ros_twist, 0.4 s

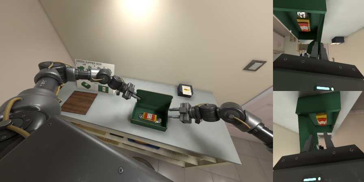R 490 -49 1026, 4 75 -66, -97 -14 -22, 34. L 516 195 1037, 25 -71 -66, 97 14 22, 6. Base. Camera 122 33 1575, 61 28 -74, 42 -91 0

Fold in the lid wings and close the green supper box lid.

right_twist: {linear: {x: -0.051, y: -0.008, z: -0.062}, angular: {x: 0.07, y: -0.39, z: 0.01}}
right_gripper: {position: 0.034}
left_twist: {linear: {x: -0.064, y: -0.010, z: -0.029}, angular: {x: 0.09, y: -0.67, z: 0.00}}
left_gripper: {position: 0.001}
cmd_vel: {linear: {x: 0.000, y: 0.000}, angular: {z: 0.000}}
